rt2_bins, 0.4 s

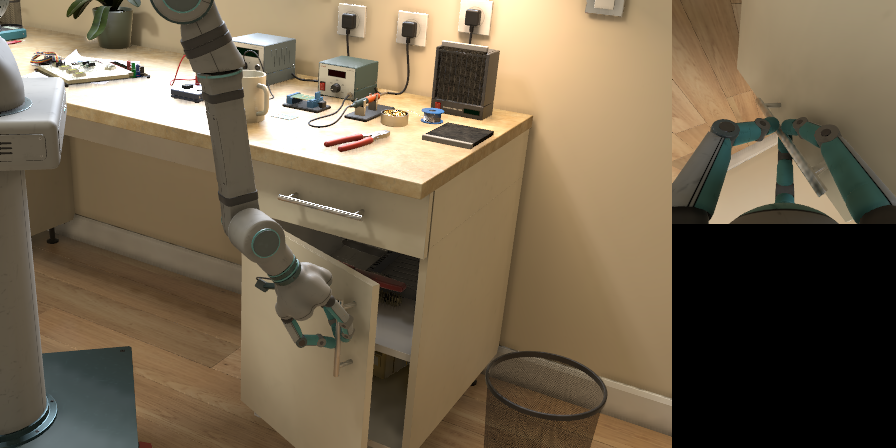R 632 -82 466, 58 10 -81, 80 12 59, 6, tips 0 -18 176, 7 2 177, -11 8 178. Camera 233 -1440 1267, 25 89 -37, 97 -25 5

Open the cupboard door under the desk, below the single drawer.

0 74 115 128 127 133 81 235 128 128 128 127 129 127 128 128 128
